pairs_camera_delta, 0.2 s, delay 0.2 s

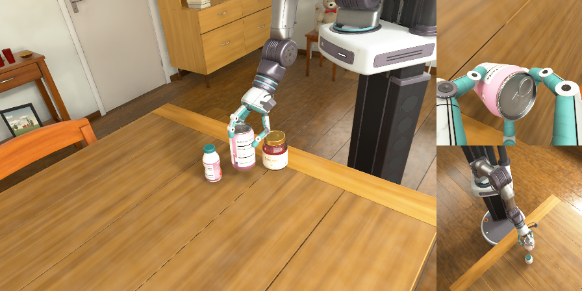R 57 -23 797, -41 90 12, -88 -43 23, 62, tips 0 -39 123, 30 17 123, -35 20 123. Camera 563, -12 -82 -56

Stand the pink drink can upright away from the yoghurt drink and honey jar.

position x=-2 y=-49 z=+68 rotation rx=+1.3 ry=+7.4 rz=+4.5 grip=-15 thumb thumb_x=+0 thumb_y=+19 thumb_z=-4 index index_x=-23 index_y=-13 index_z=-8 middle middle_x=+24 middle_y=-14 middle_z=-7
